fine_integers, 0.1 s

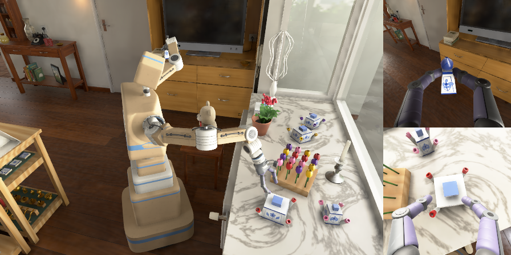R 536 -598 160, 35 -42 -84, -81 -58 -5, 60, tips 0 -39 146, 0 38 146. L 318 825 432, -2 90 -43, 100 3 0, 16, tips 0 17 145, 0 -15 146. Base. Camera -59 -1333 1110, 21 80 -56, 96 -28 -2
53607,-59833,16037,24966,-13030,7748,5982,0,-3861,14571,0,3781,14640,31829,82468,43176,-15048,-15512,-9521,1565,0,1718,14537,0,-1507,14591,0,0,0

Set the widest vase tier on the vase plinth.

54129,-61945,14998,25654,-11309,8083,5976,0,-3914,14576,0,3768,14646,31812,82415,43234,-15047,-15512,-9524,71,0,-397,13613,0,1681,12794,-2,1,-1
